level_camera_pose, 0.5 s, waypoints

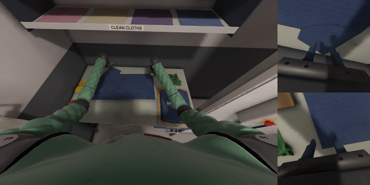R 144 780 697, 0 100 9, -100 0 0, 51. L -338 778 803, 0 96 26, -100 0 1, 42. Base. Head 0 58. Camera 1664, 0 85 52, 100 0 0
R536695424500600509400500500051 L415695451500596526400500501042 B500500500 E500500

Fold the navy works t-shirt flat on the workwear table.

R536696425500600509400500500051 L415696452500597526400500501042 B545513500 E500499
